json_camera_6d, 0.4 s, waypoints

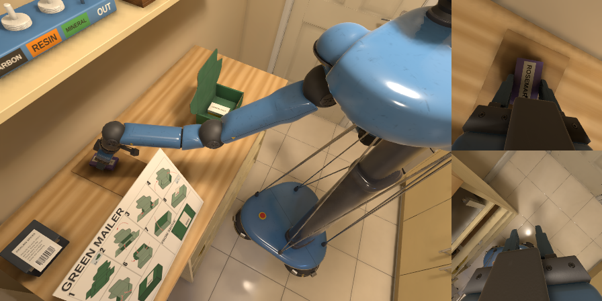R 524 -324 1379, -26 19 95, 89 -33 31, 36. L -475 38 968, -51 42 75, 18 -80 58, 54. Base. Camera 889, 9 -57 -82
{"right": {"position": [0.524, -0.324, 1.379], "rotation": [-0.373, -0.924, 0.086, 0.890, -0.330, 0.315], "gripper": 0.036}, "left": {"position": [-0.475, 0.038, 0.968], "rotation": [-0.838, -0.433, -0.331, 0.182, -0.795, 0.579], "gripper": 0.054}, "base": [0.000, 0.000, 0.000]}

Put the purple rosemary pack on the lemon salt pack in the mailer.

{"right": {"position": [0.525, -0.324, 1.379], "rotation": [-0.373, -0.924, 0.086, 0.890, -0.330, 0.315], "gripper": 0.036}, "left": {"position": [-0.415, 0.015, 0.953], "rotation": [-0.835, -0.445, -0.324, 0.198, -0.792, 0.578], "gripper": 0.052}, "base": [0.000, 0.000, 0.000]}
